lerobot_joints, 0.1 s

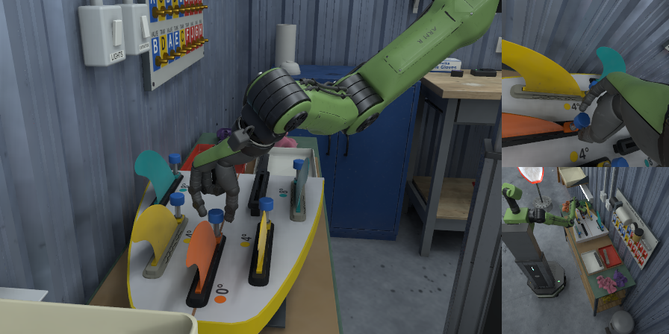R joints 22 41 82 -109 87, 458 -541 158, 0 0 -100, -25 -97 0, 16, tips 7 26 125, 23 68 125, 6 45 69, -10 42 62. Torso joints 778. Base. Camera 1021 -231 485, -85 -38 -36, -41 91 1
{"j1.pos": 22.3, "j2.pos": 40.8, "j3.pos": 82.4, "j4.pos": -108.8, "j5.pos": 87.3, "grip.pos": 17, "thumb_x.pos": 7.3, "thumb_y.pos": 25.8, "thumb_z.pos": 125.1, "index_x.pos": 23.0, "index_y.pos": 68.3, "index_z.pos": 125.4, "middle_x.pos": 6.0, "middle_y.pos": 45.4, "middle_z.pos": 68.7, "ring_x.pos": -10.0, "ring_y.pos": 41.8, "ring_z.pos": 61.9, "t1.pos": 778.0, "forward.pos": 0.0, "left.pos": 0.0, "turn_left.pos": 0.0}

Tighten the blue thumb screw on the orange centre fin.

{"j1.pos": 22.3, "j2.pos": 40.8, "j3.pos": 82.4, "j4.pos": -108.8, "j5.pos": 87.3, "grip.pos": 6, "thumb_x.pos": -1.7, "thumb_y.pos": 33.8, "thumb_z.pos": 125.1, "index_x.pos": 31.0, "index_y.pos": 61.3, "index_z.pos": 125.4, "middle_x.pos": 6.0, "middle_y.pos": 45.4, "middle_z.pos": 68.8, "ring_x.pos": -10.0, "ring_y.pos": 41.8, "ring_z.pos": 62.0, "t1.pos": 778.0, "forward.pos": 0.0, "left.pos": 0.0, "turn_left.pos": 0.0}
